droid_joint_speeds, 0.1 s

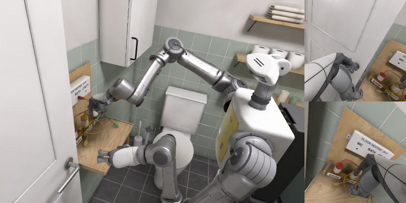R joints 110 30 -106 97 65 -67 116, 723 48 201, 11 5 -99, 96 -25 9, 19, tips 14 26 134, 16 76 136, 7 47 80, -11 43 71. L joints 19 8 -10 144 -7 -100 83, 565 223 201, 63 -53 -57, -65 -76 0, 58, tips 13 -14 134, 26 -88 135, 7 -88 135, -11 -44 71. Torso joints 735. Base. Camera 340 728 790, 15 -84 -53, -96 -25 13

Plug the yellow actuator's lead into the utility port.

[-0.30, 0.04, -0.35, 0.20, -1.42, 0.60, -0.12, 0.82, 0.000, 0.000, 0.000, 0.000, 0.000, 0.000, 0.000, 0.000, 0.000, 0.000, 0.000, 0.000, -0.01, 0.00, 0.00, 0.00, 0.00, 0.01, 0.00, 0.44, 0.000, 0.000, 0.000, 0.000, 0.000, 0.000, 0.000, 0.000, 0.000, 0.000, 0.000, 0.000, 0.004, 0.000, 0.000, 0.00]
